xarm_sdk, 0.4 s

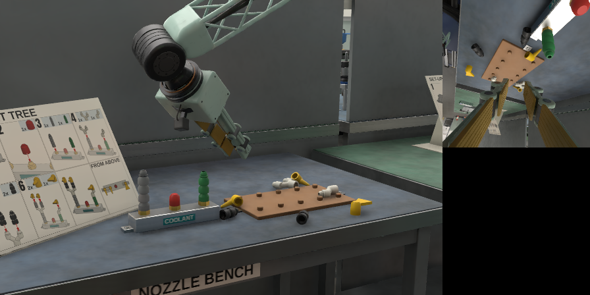R 467 778 974, 31 -68 -66, 91 41 1, 35. Base. Camera -731 1467 1263, 86 -47 -21, -48 -88 1
arm.set_servo_cartesian([467.1, 778.2, 973.9, 179.1, 48.3, 113.5])
arm.set_gripper_position(169)
base.move(0.0, 0.0, 0.0)

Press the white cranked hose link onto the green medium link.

arm.set_servo_cartesian([483.6, 664.0, 945.3, 181.9, 54.7, 96.3])
base.move(0.0, 0.2, 0.0)
